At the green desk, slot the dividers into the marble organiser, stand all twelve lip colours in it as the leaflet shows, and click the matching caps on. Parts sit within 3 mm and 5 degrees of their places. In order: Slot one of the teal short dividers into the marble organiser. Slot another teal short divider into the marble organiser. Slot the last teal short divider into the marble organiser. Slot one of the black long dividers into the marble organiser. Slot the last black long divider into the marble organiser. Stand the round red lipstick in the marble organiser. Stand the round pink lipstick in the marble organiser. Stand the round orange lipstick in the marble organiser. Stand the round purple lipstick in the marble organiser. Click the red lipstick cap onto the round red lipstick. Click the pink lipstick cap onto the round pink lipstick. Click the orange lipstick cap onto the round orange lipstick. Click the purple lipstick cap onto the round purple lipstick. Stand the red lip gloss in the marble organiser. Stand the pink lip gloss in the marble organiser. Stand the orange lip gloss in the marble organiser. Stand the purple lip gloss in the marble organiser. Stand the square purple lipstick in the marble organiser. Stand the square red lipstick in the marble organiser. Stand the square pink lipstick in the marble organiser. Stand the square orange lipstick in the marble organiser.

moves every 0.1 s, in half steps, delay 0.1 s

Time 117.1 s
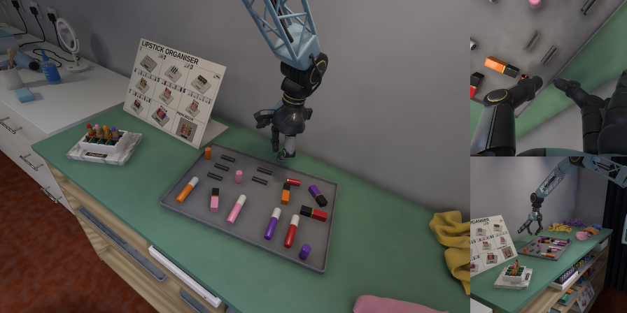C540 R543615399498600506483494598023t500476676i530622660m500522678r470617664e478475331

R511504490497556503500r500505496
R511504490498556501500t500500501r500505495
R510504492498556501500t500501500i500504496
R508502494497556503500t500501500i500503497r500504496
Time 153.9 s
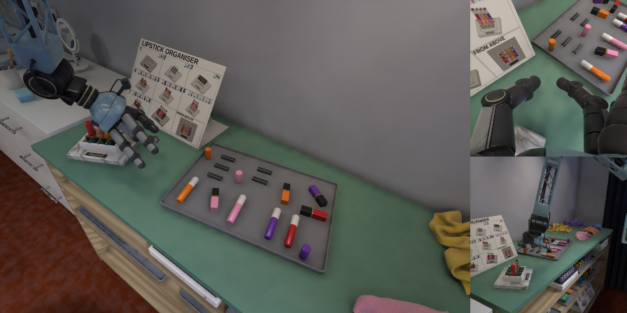C540 R447609404571569516523499403027t500474676i530625657m500524678r470624657e411452359

R588506478489502536500
R590506479491502537500
R583506479492502533500
R575504481493500529500
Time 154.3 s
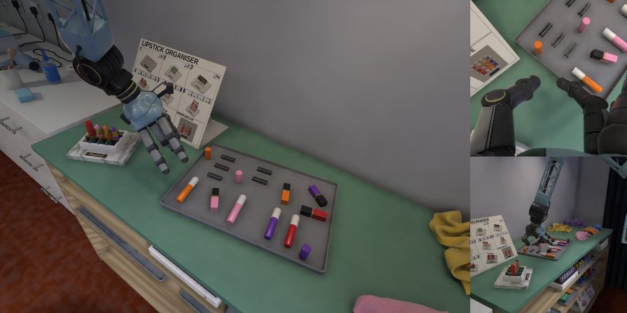C540 R465611399551586510523497403027t500474676i530625657m500524678r470624657e431445347

R566506483493500527500
R563506485494500523500e582512452
R562508484493502521500e584520451
R559508486493502521500e592528444
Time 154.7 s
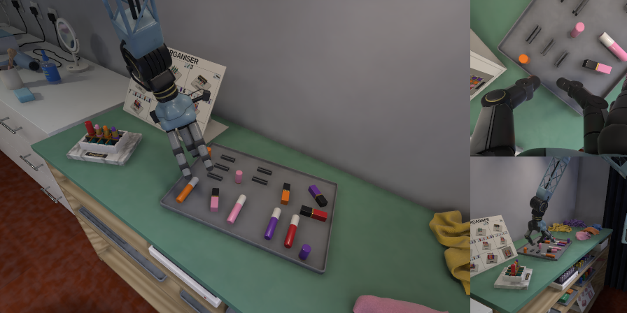C540 R480612395533594505523497403027t500474676i530625657m500524678r470624657e449446336

R562508484495500521500
R568508482495500521500
R571512480495500521500
R577516480494500523500
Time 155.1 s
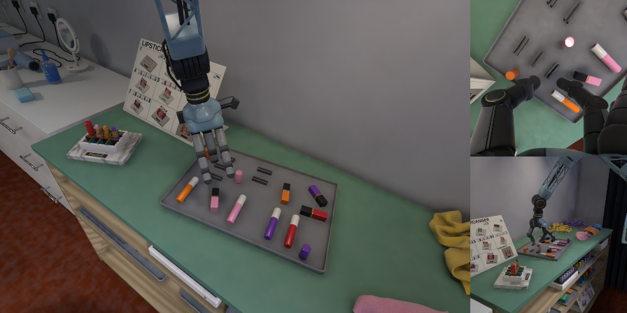C540 R493614392519598500523496403027t500474676i530625657m500524678r470624657e469453324

R584520477494502523500
R575522481496502517500
R550522488497500512500
R524516496499500506500
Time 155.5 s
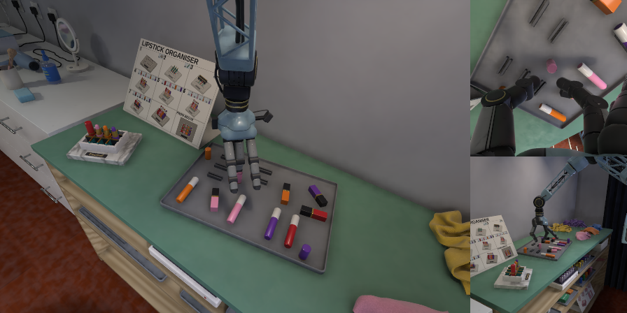C540 R510618387503600495522495403027t500474676i530625657m500524678r470624657e486467311

R507508498500500502500
hold
hold
R500502500
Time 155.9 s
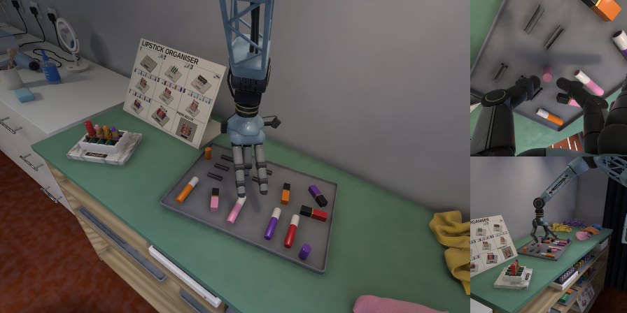C540 R513620386500600495523495403027t500474676i530625657m500524678r470624657e489472309

R502514499
R502526499500500502500
R500532500
R500530500
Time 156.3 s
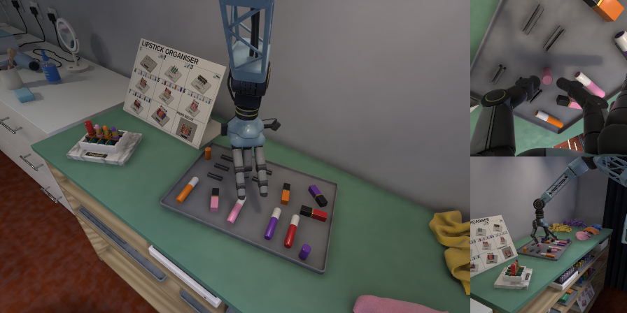C540 R513623386499600494523495403027t500474676i530625657m500524678r470624657e490474310

R500518500
hold
hold
hold
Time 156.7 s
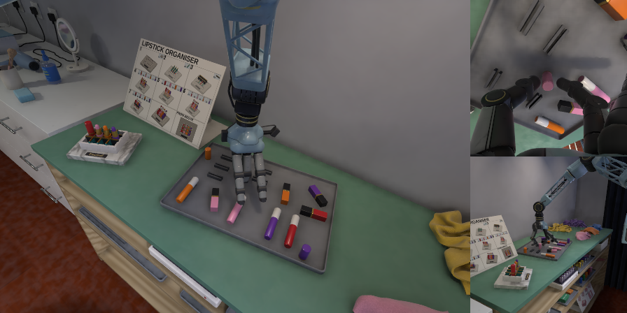C540 R513627386499600494523495403027t500474676i530625657m500524678r470624657e491477311

Rt500504500m500496500
R498500500t500506500m500495500
Rm500495500
Rt500506500m500495500
Rt500501500m500499500
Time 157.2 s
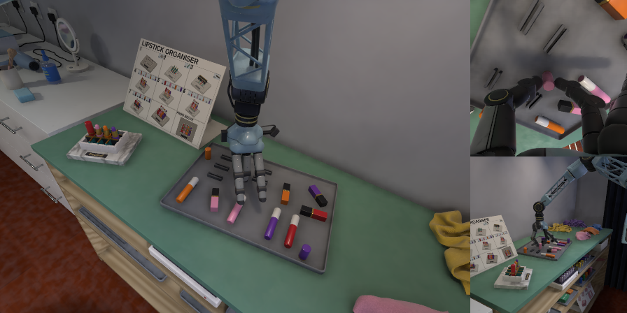C540 R513627386499600494523495403019t500478676i530625657m500520678r470624657e491477311

Rt500506497i500497502m500491496r500498502
Rt500511495i500493506m500482492r500493506
Rt500516493i500493506m500476489
Rt500515494i500492506m500478490r500492506
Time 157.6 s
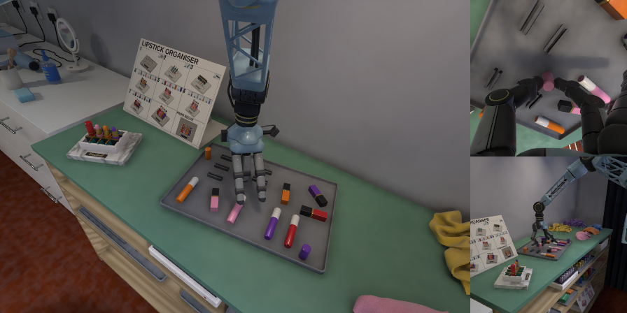C540 R513627386499600494523495403015t500480676i530620661m500518677r470621660e491477311

Ri500492506r500492506
Ri500492506m500478491r500492506
Ri500492505r500492505
Ri500492505r500492505
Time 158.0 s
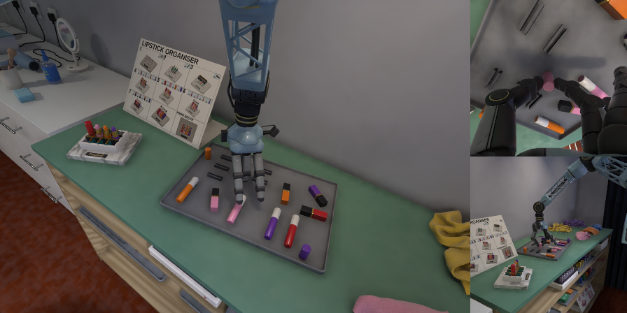C540 R513627386499600494523495403015t500480675i530611668m500518677r470611668e491477311

Ri500492505r500492505
R496490501i500492505r500492505
R491472502500498500500i500493504r500493504
R471458507
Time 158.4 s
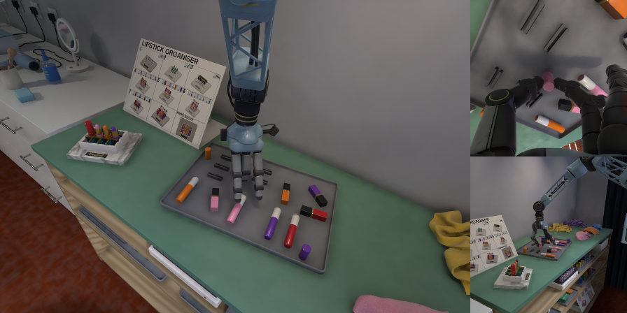C540 R512626386499600494523495403015t500480675i530601674m500518677r470602674e491476311

R440454516e470454513
R413458526e459450525
R402464532i500499500r500498501e457454531
R398470531500500500500e457460533
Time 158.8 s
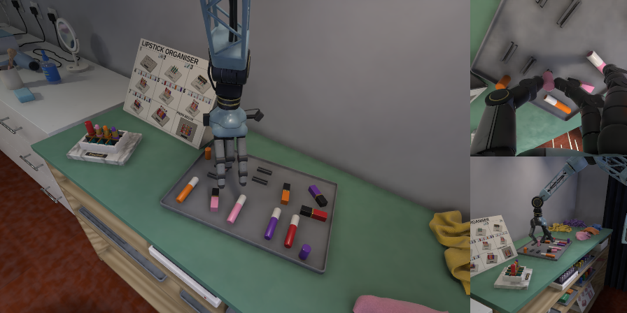C540 R498617391500600495524495403015t500480675i530598675m500518677r470599675e485467313

R396474528e455464532
R394476530i500497501e455468534
R393476532
R394478530500502500500
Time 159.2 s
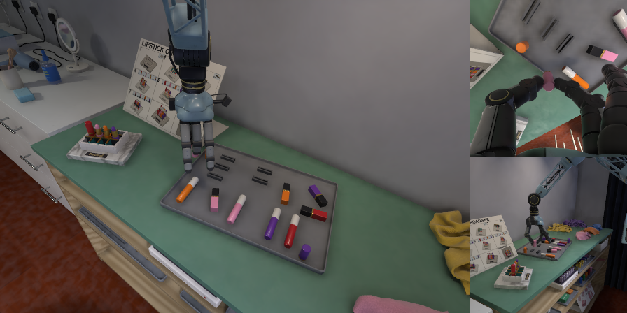C540 R475611397500600495524495403015t500480675i530596676m500518677r470597676e475458320

R396480530
R393480532
R393480532
R394482530500500500500e443482540
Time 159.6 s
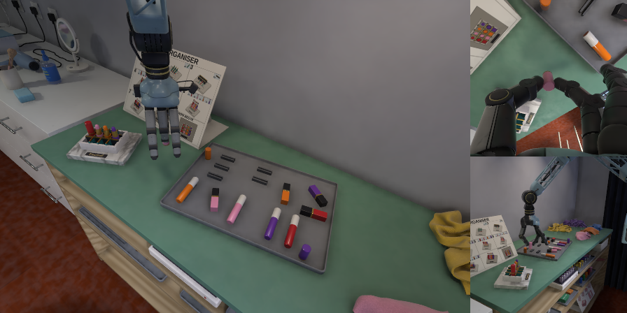C540 R452606404500600495522495403015t500480675i530595676m500518677r470597676e464453329

R394482530
R391482531
R394484530
R394486530500500500500
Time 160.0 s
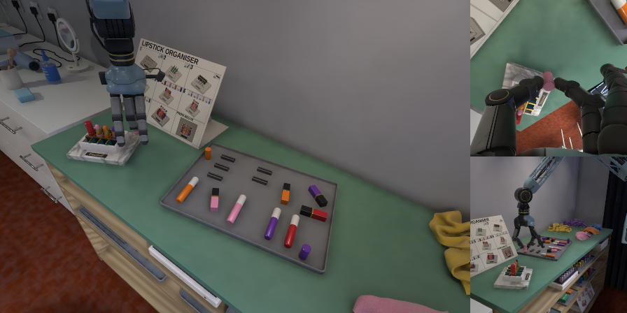C540 R428603411501600495522495403015t500480675i530595676m500518677r470597676e452449337

R393486532
R396488530e440498537
R401492527e442500535
R418498523
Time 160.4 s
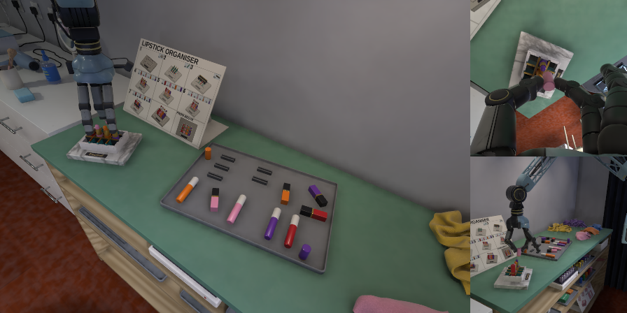C540 R405600417501600495522495403015t500480675i530595676m500518677r470597676e439449345

R445508515
R471510507
R489504503
R500500502502502500500
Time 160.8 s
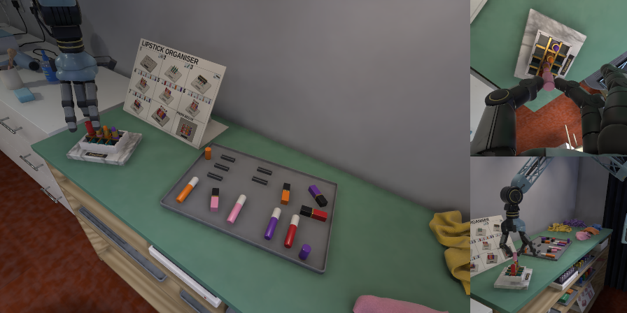C540 R395601420501600495522495403015t500480675i530595676m500518677r470597676e432451351

hold
hold
R502504500496500501500t500521491i500501499m500468485
R501512502493500504500t500525488i500501500m500464481
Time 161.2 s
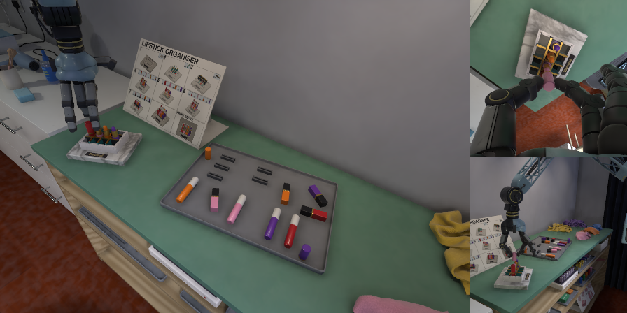C540 R395601421501600495521495402014t500480675i530595676m500518677r470597676e432450351

R501520502m500463480
R502524500i500499500
R498522500
R498524500
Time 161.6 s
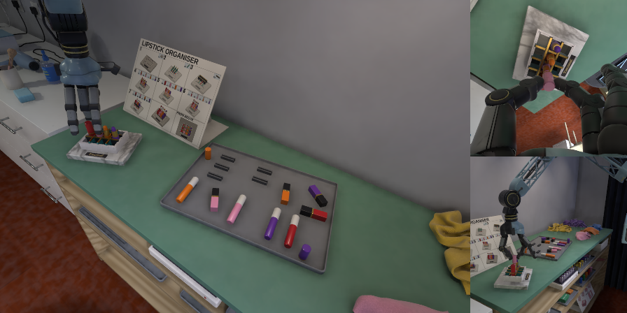C540 R395606421499600492522493403014t500481675i530595676m500518677r470597676e434455353

R502530500
R502532500
R500528500
R498524500
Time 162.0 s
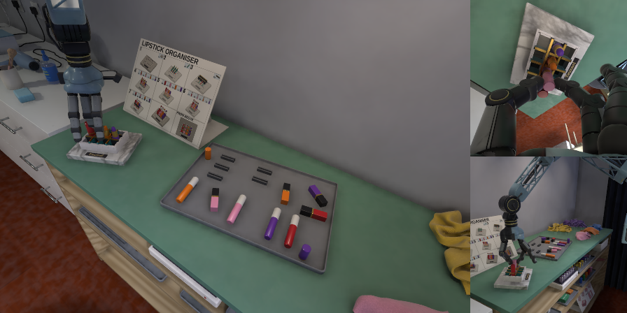C540 R395612421499600492521492403014t500481675i530594676m500518677r470597676e434459356

R500520500
R500516500
R500516498
R500518498
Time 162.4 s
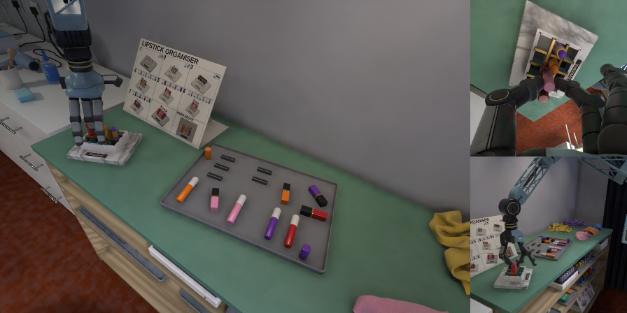C540 R395615421499600492522493403013t500481675i530594676m500518677r470597676e434461358

R500516498498500500500
hold
R500508498
R501502496
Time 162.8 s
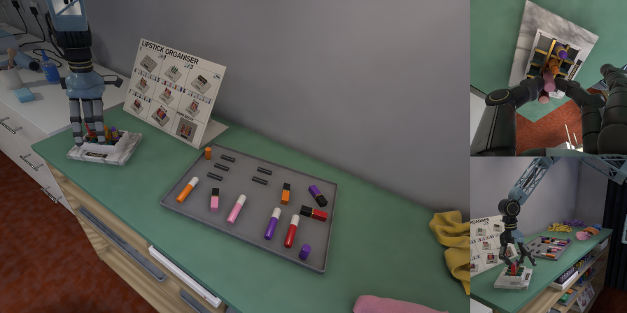C540 R395615421499600492522492403013t500482674i530594676m500518677r470597676e434462358

R501502496
hold
hold
R500500500
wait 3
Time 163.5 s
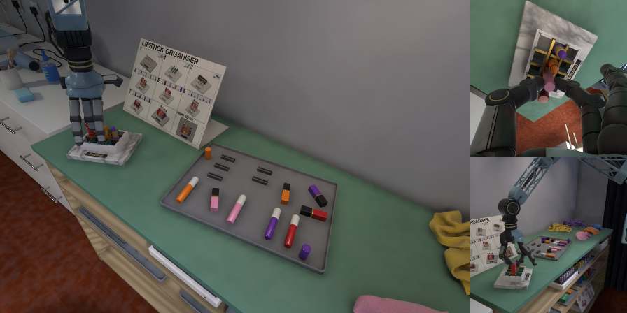C540 R395615421499600492522492403013t500482674i530594676m500518677r470597676e434461358

R500500500
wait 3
Rt500517493m500472488
Rt500505498m500491497
Rt500499500m500499500
Rm500500499
Rm500500499
Rt500499500m500500499
Rt500497500i500504498m500502500r500503498
Rt500496500m500502500
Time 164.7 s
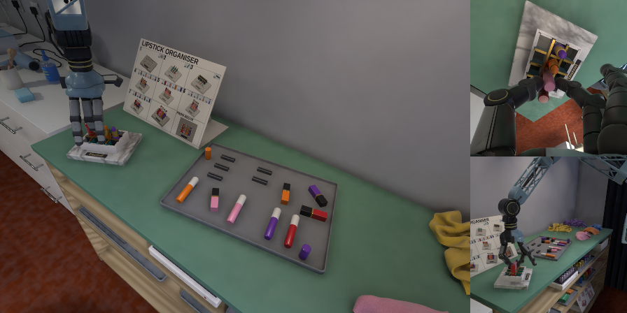C540 R395615421499600492521492403019t500479675i530594676m500521677r470597676e434461358

Rm500502500
Ri500511495r500511494
R500496500t500498501i500514492r500516490
R500482498i500519488m500501501r500516489
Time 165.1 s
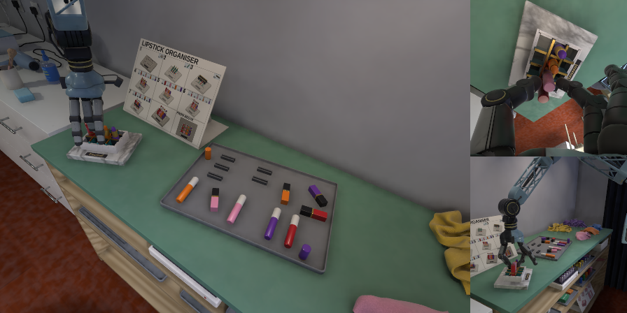C540 R395615421499600492521492403024t500476675i530603672m500523677r470605671e434461358

R507466498i500517488r500514489
R530454495500504500500t500499500i500513491r500510492
R559456494500510500500r500507495
R588474493500516500500i500503498r500504497
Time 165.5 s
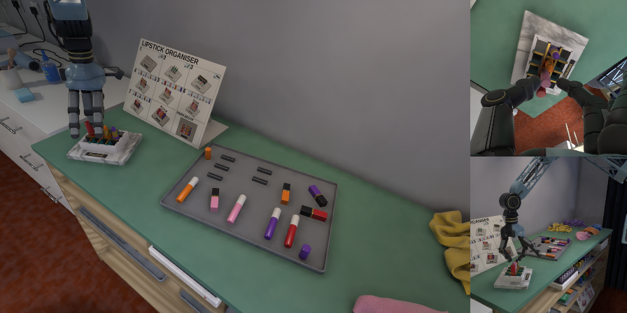C540 R399607420499600492519492402027t500474676i530623658m500524678r470622659e436457354

R605494493500520500500
R611508492500524500500
R612510490502524499500i500501498r500502498e542502473
R608512489502524499500e539504475
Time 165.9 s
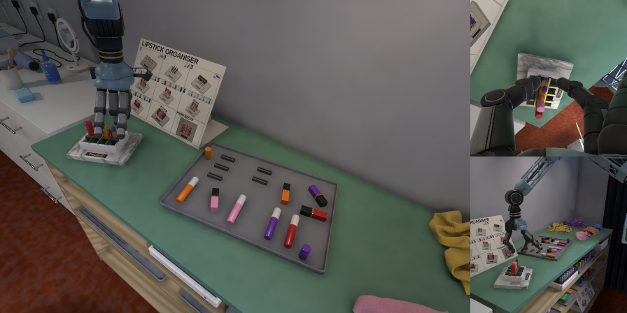C540 R422606419498600492503493400027t500474676i530623659m500524678r470622659e446455346

R605514491500526500500i500503497e543510476
R607516491500528500500i500503497
R609516492500526498500i500503497
R606516489502526499500i500503497
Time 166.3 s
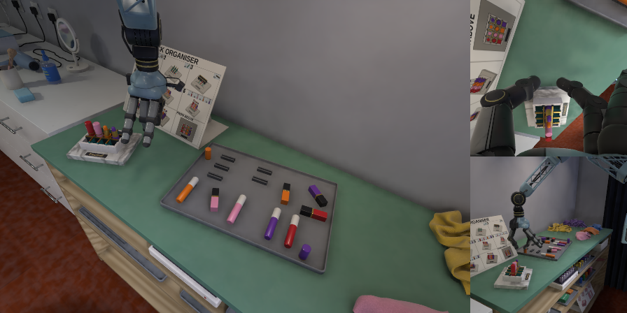C540 R446609417497600494483493402027t500474676i530620661m500524678r470622659e456457341

R605518491502526500500i500503497
R607522491500524500500i500503497
R607524491500522498500
R599526491500520498500i500503497e534530488
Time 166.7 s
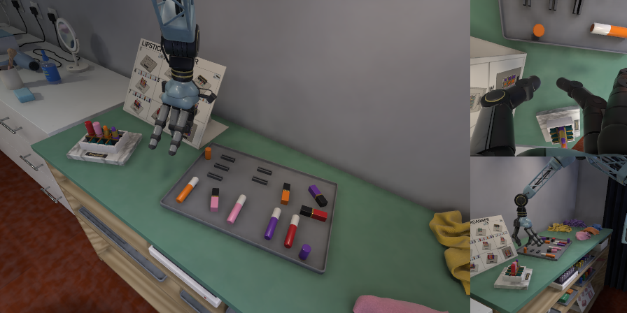C540 R469614415496600495465493406027t500474676i530618663m500524678r470622659e466463336

R588526493502516500500i500503497e529532491
R563526495502510500500e522528495
R536522496500506498500e515522499
R513512499
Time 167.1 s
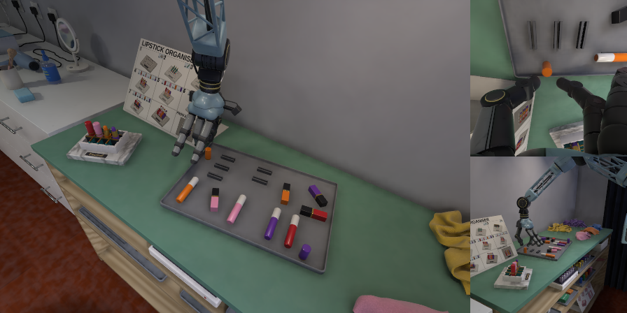C540 R486619413495600496456494411027t500474676i530616665m500524678r470622659e473470333

R502504500i500506495
hold
hold
R500514498i500505496
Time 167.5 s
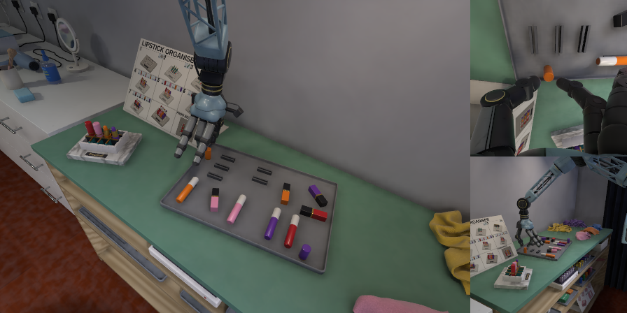C540 R487620413495600496455494411027t500474676i530618663m500524678r470622659e474472334

R501526494i500505496
R501532496i500505496
R500528498i500504496
R500516500
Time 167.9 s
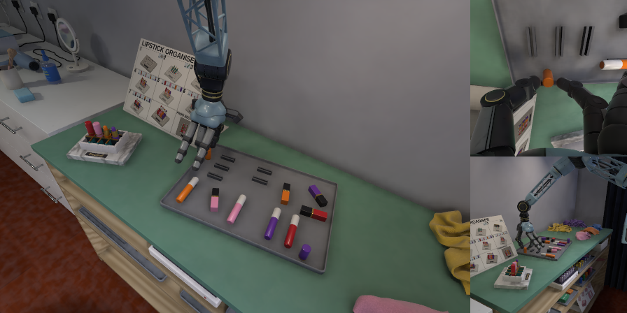C540 R487626413495600496455494411027t500474676i530622659m500524678r470623659e475475334

R500504500
hold
hold
Rt500501500m500498500r500502498
Rt500504500m500494500
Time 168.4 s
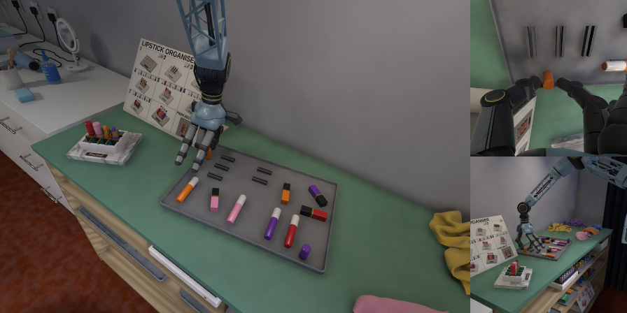C540 R487627413496600496455494411027t500474676i530624657m500524678r470623659e475476335

hold
Rt500504501m500494500
Rt500504500m500494499
Rt500502499i500500501m500494498
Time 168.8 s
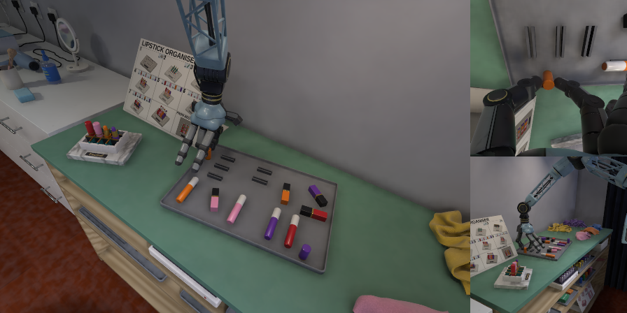C540 R487627413496600496455494411018t500477676i530624657m500519679r470622660e475476335

Rt500508496i500495505m500486494r500499500
Rt500513494i500493506m500478490r500496503
R500498500t500515494i500491508m500478490r500493506
R500482500500498500500i500492506m500478490r500494504
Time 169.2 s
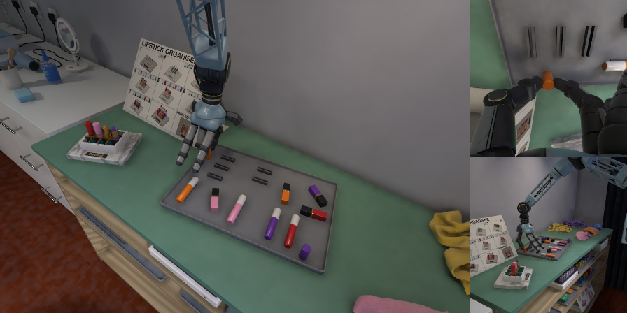C540 R487627413496600496455494411015t500479675i530619662m500517678r470615665e475476335

R494464499i500492506r500496503
R475446500i500492506r500496503
R450438504i500492505r500494504
R428442507i500495503r500497502
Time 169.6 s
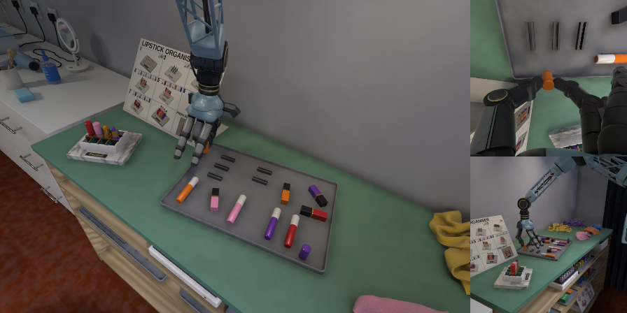C540 R483618413496600496456494411015t500479675i530610669m500517677r470610669e473471333

R412452507e472456497
R405462508i500496502r500499500e471464501
R402468507500500500500e460464511
R399472508i500495503r500498501
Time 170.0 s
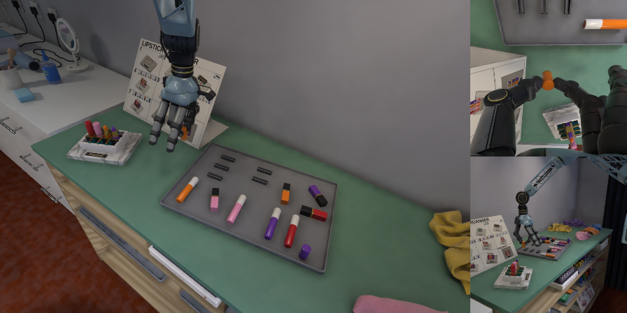C540 R464608414496600496456495411015t500479675i530604672m500517677r470606671e466460333

R397474508i500495502r500495503
R399478508498502500500
R399480508
R397482510i500496502
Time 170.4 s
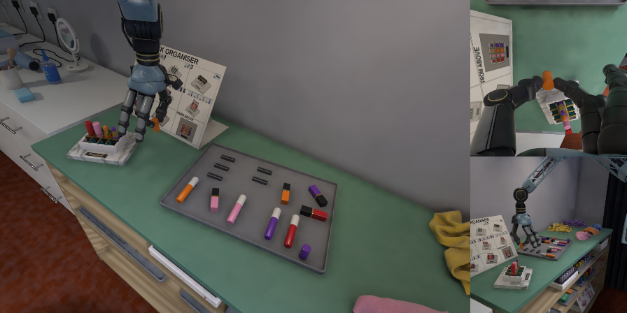C540 R442603416497600496455495411015t500479675i530598675m500517677r470602674e455453337

R397484508
R399484508
R397488508e445484524
R404492507
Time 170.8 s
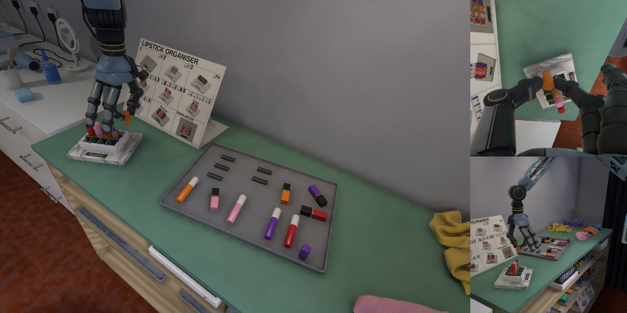C540 R419600418497600496455495411015t500479675i530595676m500517677r470601674e444448342

R414496508
R439504504
R465512502
R484510500
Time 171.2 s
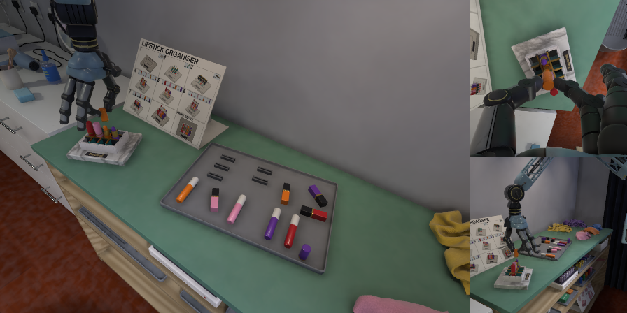C540 R403600419497600495455495411015t500479675i530595677m500517677r470601674e434447347

hold
hold
R501506502500502502500t500517493i500501499m500474488
R501516502497502503500t500523489m500465481
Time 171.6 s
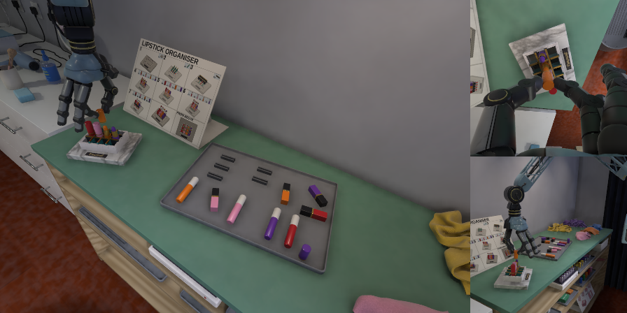C540 R402601419497600495455494411015t500479675i530595677m500517677r470601674e433448348

R501522502497500503500t500524489m500463480
R502522500t500524489
R500522500i500499500
R500524500
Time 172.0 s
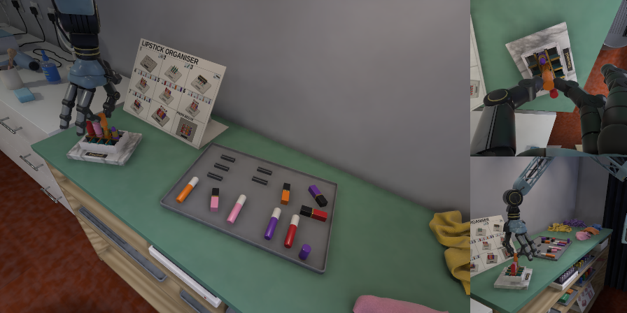C540 R402605420495600494454492411014t500480674i530595676m500516677r470601674e435452350

R500528500
R500530498
R500528500
R500524500
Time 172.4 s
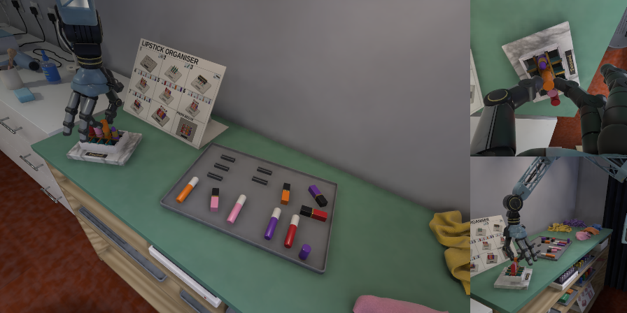C540 R402611420495600494454492411014t500480674i530594676m500516677r470601674e435455353

R500518500
R500514500
R500514498
R500516498
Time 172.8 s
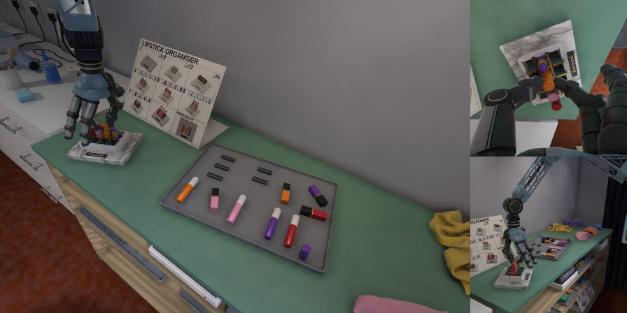C540 R402614420495600494454492411013t500480674i530594676m500517677r470601674e435458355

R500516498
hold
R502506499
R502500499
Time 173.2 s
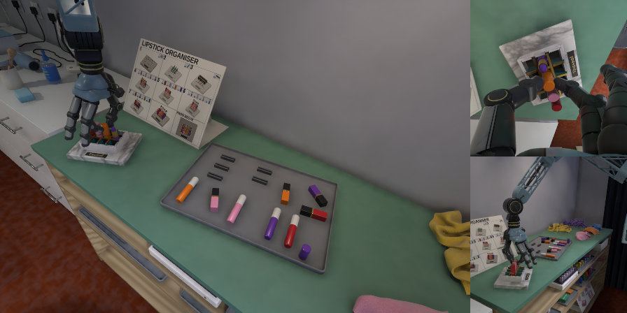C540 R402615420495600494454493411013t500480674i530594676m500517677r470601674e435458355

R500500498
hold
hold
hold
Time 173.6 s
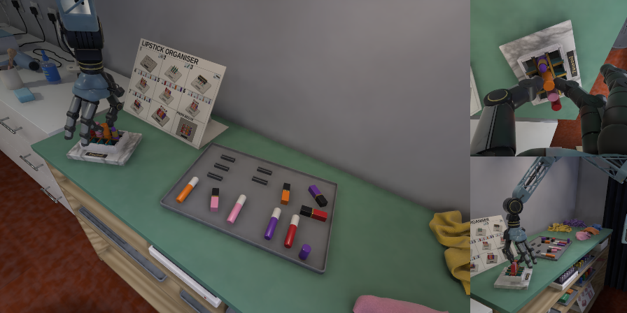C540 R402614420495600494454492411014t500480674i530594676m500517678r470601674e435458354

Rt500512496m500480492
Rt500500499m500499500
Rt500499500m500501500
hold
Rt500499500
Rt500499500i500502499m500500499r500502499
Rt500497500m500502500
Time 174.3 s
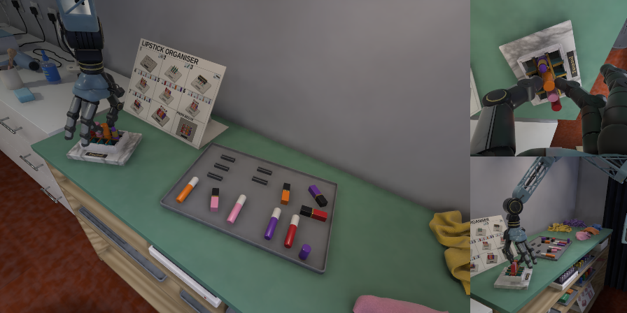C540 R402615420495600494454492411018t500478674i530594676m500519678r470601674e435458355

Rt500497500m500503500r500501499
hold
Ri500512494m500503500r500509494
R500490500t500499501i500516491r500515490
R500472500i500521488m500502500r500516489
